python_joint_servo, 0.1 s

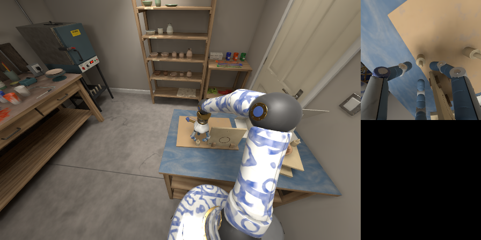R joints 14 29 33 107 -20 49 84, 490 98 97, 0 1 -100, 58 -82 -1, 44, tips 0 -30 147, 26 15 147, -26 15 147. Torso joints 554. Base. Camera 20 161 720, 70 9 -71, 12 -99 0
arm.servo_j([0.241, 0.512, 0.584, 1.871, -0.356, 0.863, 1.473])
arm.gripper.move(0.044)
arm.move_thumb(0.000, -0.030, 0.147)
arm.move_index(0.026, 0.015, 0.147)
arm.move_middle(-0.026, 0.015, 0.147)
torso.move(0.554)
base.move(0.000, 0.000, 0.000)

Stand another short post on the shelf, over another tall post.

arm.servo_j([0.234, 0.522, 0.578, 1.872, -0.362, 0.854, 1.480])
arm.move_thumb(0.000, -0.029, 0.147)
